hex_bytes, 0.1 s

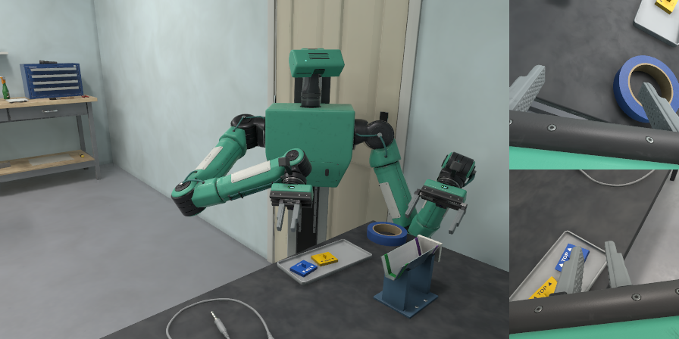R 79 428 904, -20 57 -80, -96 4 27, 26. L 491 457 992, -57 61 -55, -74 -11 66, 110. Camera 1327, 0 29 96, 100 1 0

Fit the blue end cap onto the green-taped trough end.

7BD72E81E72D837868C47800801800800800800000
